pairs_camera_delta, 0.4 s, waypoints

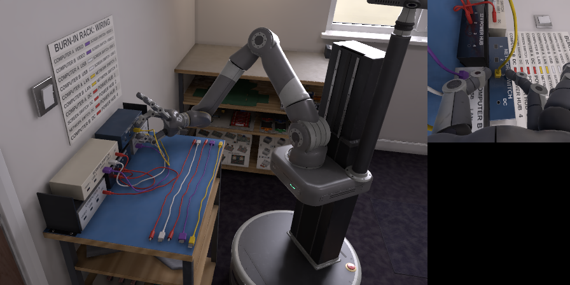R -280 -51 1313, -81 22 -54, 6 -89 -45, 30, tips 0 -28 176, 30 125 156, 0 25 178, -30 125 156. Base. Camera 756, 3 -85 -52

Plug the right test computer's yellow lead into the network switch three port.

position x=+14 y=-6 z=+11 grip=+2 thumb thumb_x=+0 thumb_y=-1 thumb_z=+0 index index_x=+0 index_y=+0 index_z=+0 middle middle_x=+0 middle_y=+1 middle_z=+0 ring ring_x=+0 ring_y=+0 ring_z=+1 | base forward=+0 left=+0 turn_left=+0.0
